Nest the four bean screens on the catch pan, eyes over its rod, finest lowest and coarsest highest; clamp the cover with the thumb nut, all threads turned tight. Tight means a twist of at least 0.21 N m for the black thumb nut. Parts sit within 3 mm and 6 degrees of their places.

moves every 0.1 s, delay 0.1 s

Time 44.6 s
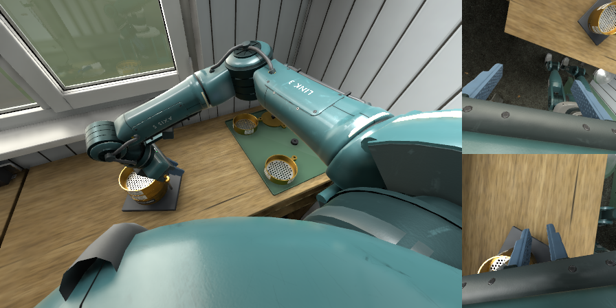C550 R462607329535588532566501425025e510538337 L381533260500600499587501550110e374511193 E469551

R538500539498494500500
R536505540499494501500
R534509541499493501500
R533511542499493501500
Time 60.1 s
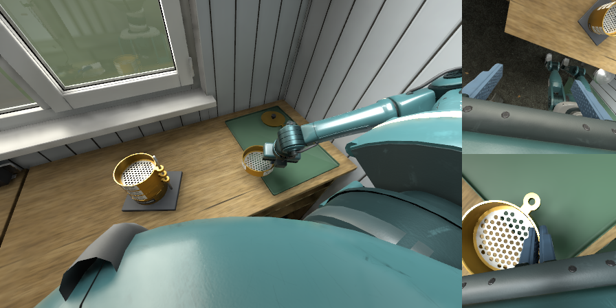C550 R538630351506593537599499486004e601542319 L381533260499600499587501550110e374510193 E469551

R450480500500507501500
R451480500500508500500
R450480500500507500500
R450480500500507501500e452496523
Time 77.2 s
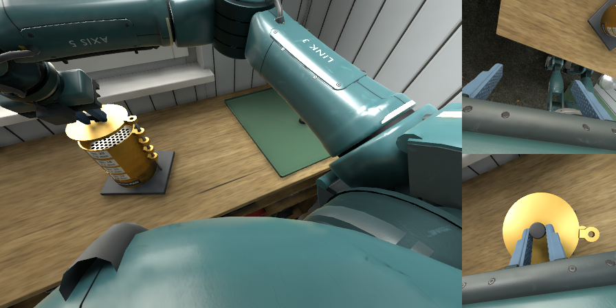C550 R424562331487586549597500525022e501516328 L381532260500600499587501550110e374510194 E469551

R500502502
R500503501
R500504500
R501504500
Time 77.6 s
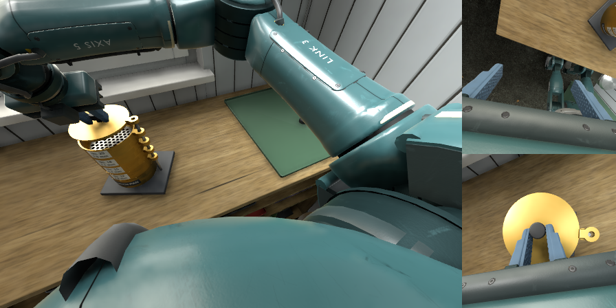C550 R424563332487586549597500525022e502516329 L381532260500600499587501550110e374510193 E469551

R501505500
R500506500
R500509499
R500512499
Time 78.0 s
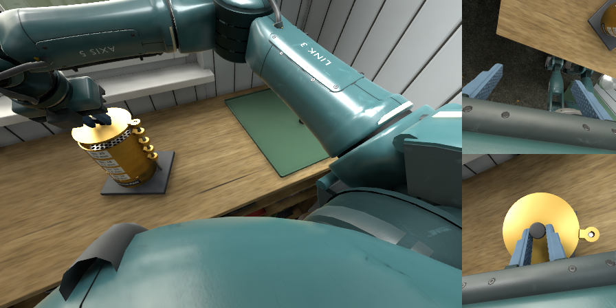C550 R424566332487586549597500525022e502518329 L381532260500600499587501550110e374510193 E469551

R500512500
R500509500
R501505500
R502502500
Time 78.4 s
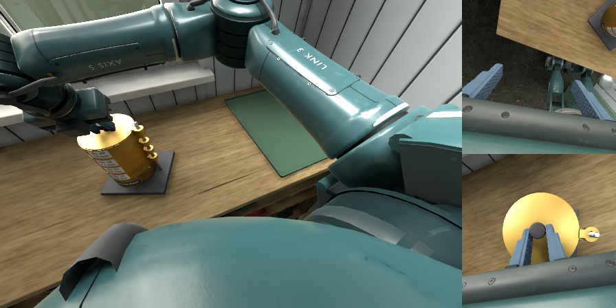C550 R424570331487586549597500525022e501520329 L381532260500600499587501550110e374510194 E469551

R502502500
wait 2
R502500500
R502499500500500500521
R502498500
hold
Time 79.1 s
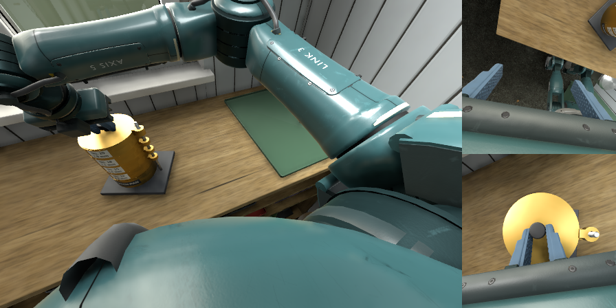C550 R425570331487586549597501525026e502520330 L381532260500600499587501550110e374510193 E469551

hold
hold
hold
R500485500500500500510
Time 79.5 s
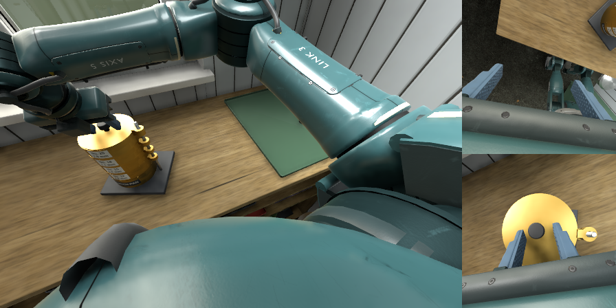C550 R425570331487586549597501525043e502520330 L381532260500600499587501550110e374510194 E469551

R503472501
R518472507499498499500
R535482515497497499500
R545496520496496499500
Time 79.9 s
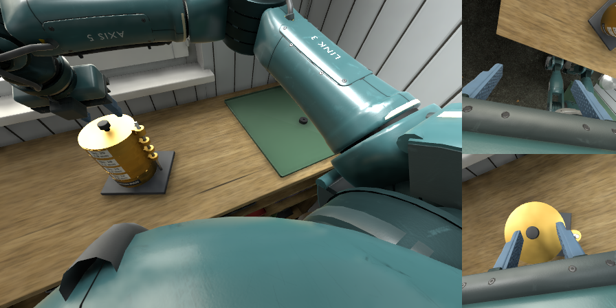C550 R430560334487587548596500527053e506515331 L381532260500600499587501550110e374510194 E469551

R547509520496495498500
R547516519496495498500
R548517519495495498500
R548517520495495498500e554511511
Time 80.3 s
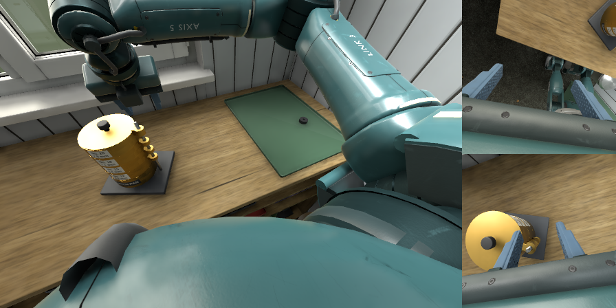C550 R448563341485589543594500533053e527518340 L381532260500600499587501550110e374510194 E469551

R547516520495495498500
R547517519495494497500
R548518519495494497500
R548517519495494497500
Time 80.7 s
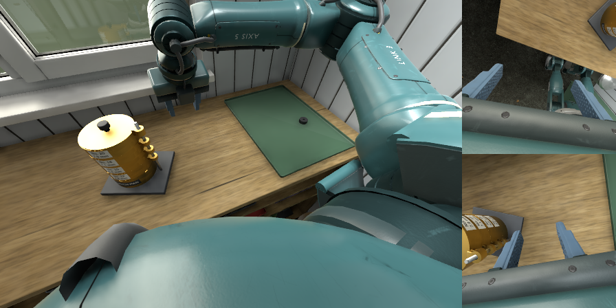C550 R471571350484593534591500542053e550523343 L381532260500600499587501550110e374510193 E469551

R548516519495494497500
R547516520495493497500
R547517519494493497500e544508484
R548517520495494496500
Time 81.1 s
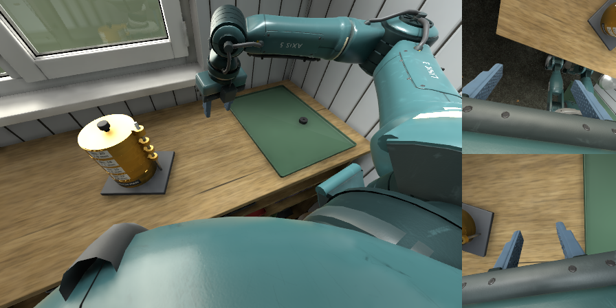C550 R492578358485596524586500551053e572530339 L381532260500600499587501550110e374510193 E469551

R548516520495494496500
R548516519495493496500
R548516520496493496500
R548516520496494496500
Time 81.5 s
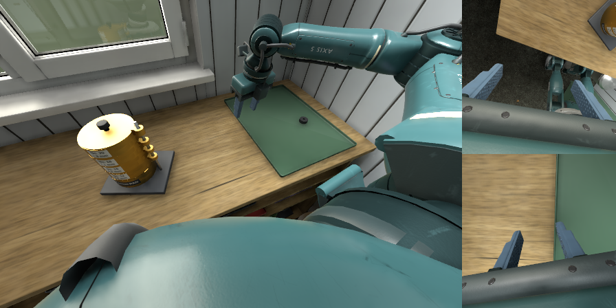C550 R513585365488598516581500559053e587533331 L381531260500600499587501550110e374510194 E469551

R549517520496494496500
R549517520496494496500
R548516520496494496500
R548516520497494496500
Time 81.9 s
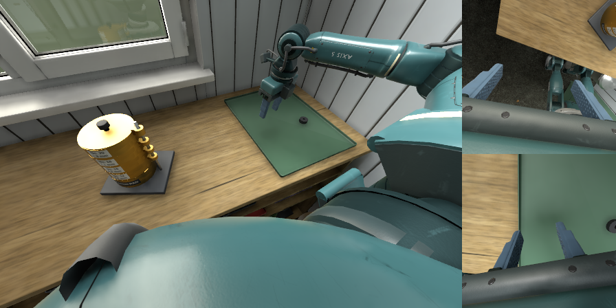C550 R534592374493599508575500566053e596536324 L381531260500600499587501550110e374510194 E469551

R548516520497495496500e510500492
R549516520497495497500e506500495
R548517520498495497500e505501496
R547517519498496497500e502502498
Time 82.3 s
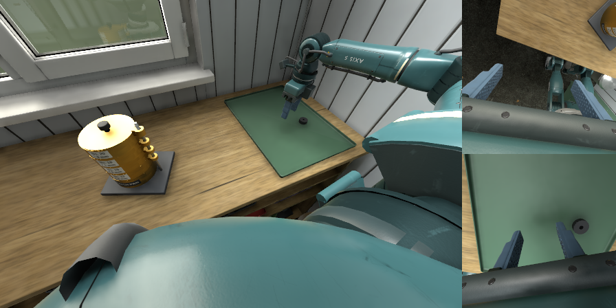C550 R553599381496600503570501571053e600537321 L381532260499600499587501550110e374510193 E469551

R543514518498497497500
R534511515
R524508511
R513504506
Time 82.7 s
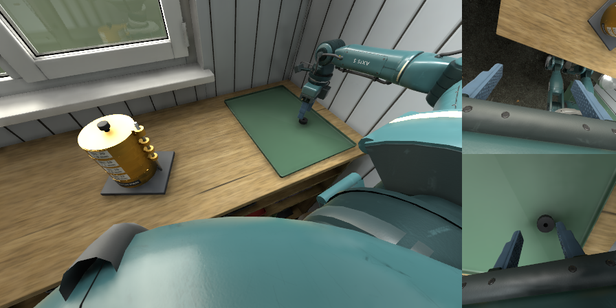C550 R572606389499600500567501574053e600538321 L381532260500600499587501550110e374510193 E469551

hold
hold
hold
hold
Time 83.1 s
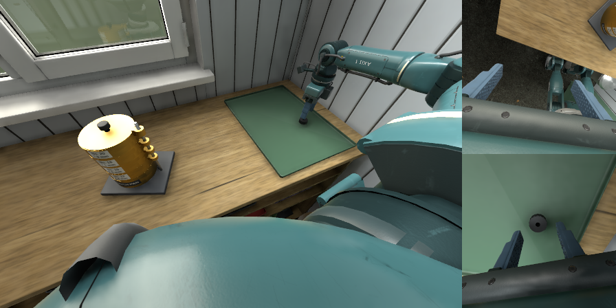C550 R574606390500600500567500574053e600538321 L381532260500600499587501550110e374510193 E469551

R499509500
R499518500
R499520500
R499516500
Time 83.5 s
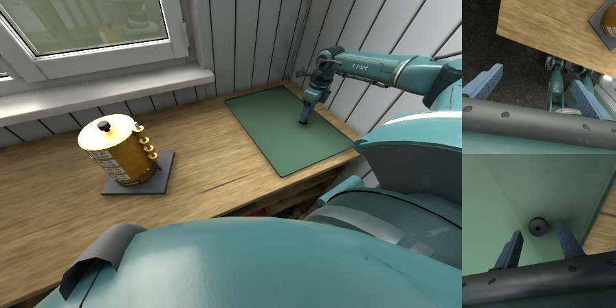C550 R574611389500600500567500574053e600539321 L381532260500600499587501550110e374510193 E469551

R499512499
R500510500
R500506500
hold
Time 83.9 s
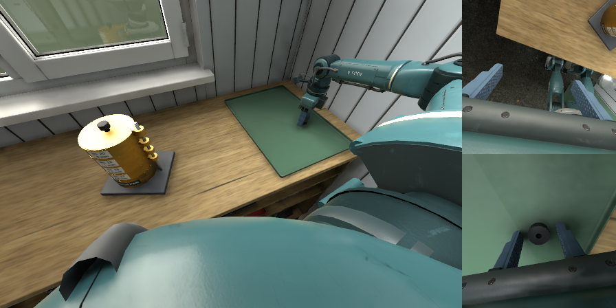C550 R574616389500600500567500574053e599540322 L381532260500600499587501550110e374510193 E469551

hold
R500500500500500500460
R500500500500500500460
R500500500500500500460
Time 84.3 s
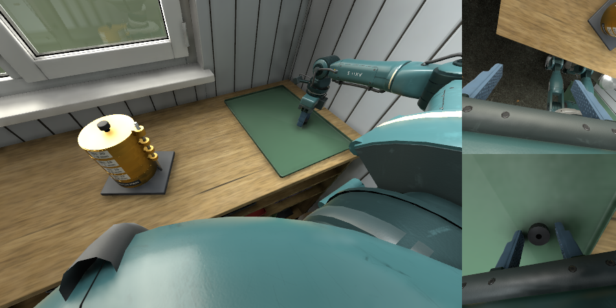C550 R574616389500600500567500574045e599540322 L381532260500600499587501550110e374510193 E469551

R500500500500500500460
hold
hold
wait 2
R496485498500495500500
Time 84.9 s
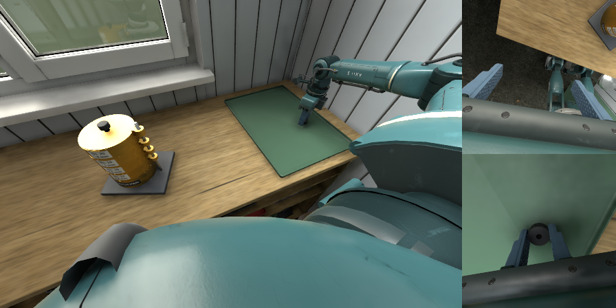C550 R574616389500600500567500574030e599540322 L381532260500600499587501550110e374510193 E469551

R489472495501489500500
R474469489501481500500
R460474483500474499500
R454478480499469499500
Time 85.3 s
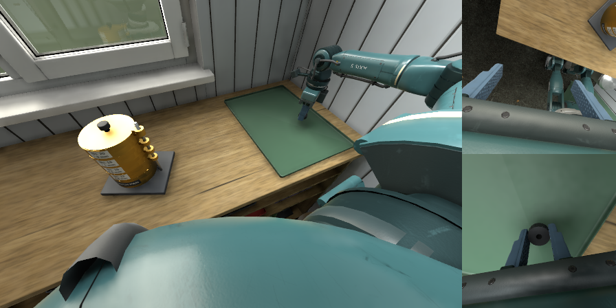C550 R568607387499600501554499584030e600538321 L381532260500600499587501550110e374510194 E469551

R453480479499467500500
R453481480500466500500e491494509 Le500500501
R455482480500466500500e489493510
R458483481500466500500
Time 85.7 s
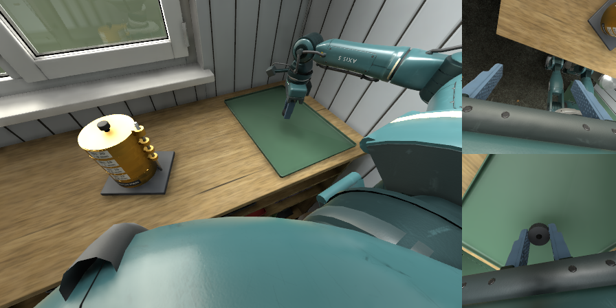C550 R548598379500600501509499600030e598537323 L381532260500600499587501550110e374510194 E469551

R459483482500466500500
R460484483500465500500
R461484483500465500500
R462485483499466500500
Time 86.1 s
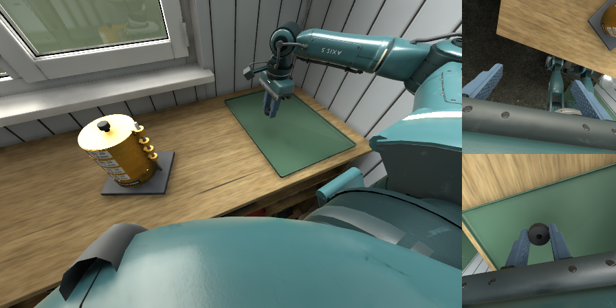C550 R530591371500600501458499591030e591535328 L381532260500600499587501550110e374510194 E469551

R462485483499466500500
R462485484500465500500e475492514
R463485484501465500500e474490513
R463485483500466500500e473490512
